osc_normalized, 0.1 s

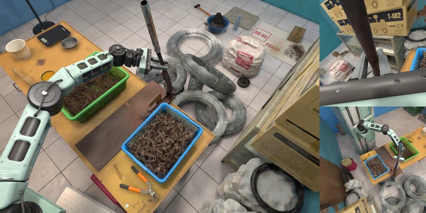R 997 -261 337, 39 -89 -25, -92 -37 -14, 22. Camera 432 -508 996, 46 23 -86, 43 -90 -1

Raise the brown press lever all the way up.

[0.051, -0.010, 0.011, -0.012, 0.041, 0.100, 0.74]
